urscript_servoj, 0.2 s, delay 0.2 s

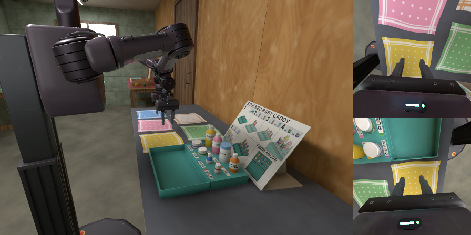R joints 103 -1 -112 87 -68 14 98, 439 63 165, 1 -1 -100, -98 18 -1, 39. L joints 112 46 -126 103 -67 10 43, 477 254 164, 0 0 -100, 98 -18 0, 41. Torso joints 763. Base. Camera 84 -766 493, 42 85 -32, 90 -44 1
servoj([1.7992, -0.0097, -1.9580, 1.5188, -1.1945, 0.2401, 1.7112]) # right
rq_move(164) # right
servoj([1.9471, 0.8043, -2.2029, 1.7895, -1.1717, 0.1726, 0.7574]) # left
rq_move(160) # left
set_torso([0.763])
set_base([0.000, 0.000, 0.0000])

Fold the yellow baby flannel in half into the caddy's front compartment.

servoj([1.7955, -0.0024, -1.9647, 1.5093, -1.1893, 0.2447, 1.6971]) # right
servoj([1.9391, 0.7853, -2.1992, 1.7710, -1.1703, 0.1799, 0.7594]) # left
set_base([-0.021, 0.017, -0.0014])
